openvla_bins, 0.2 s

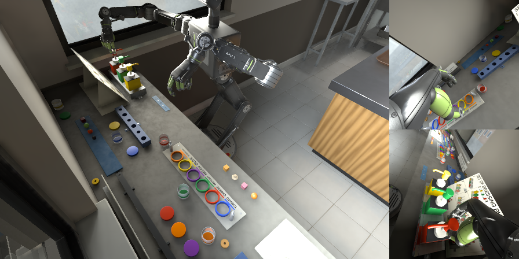R -523 -508 1518, 1 71 70, 15 69 -70, 21, tips 14 26 124, 23 62 125, 6 62 124, -10 43 56, -22 42 51. L -59 -170 1002, -1 69 72, 85 -38 37, 59, tips 15 -10 124, 24 -84 126, 7 -84 125, -10 -40 66, -21 -39 59. Base. Camera 962, 1 -68 -73

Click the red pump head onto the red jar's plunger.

128 132 132 128 128 128 16 129 134 124 128 124 126 128 125 126 128 128 128 128 128 128 128 128 128 128 128 128 156 128 128 128 128 128 128 128 128 128 128 128 128 128 128 128 128 128 128
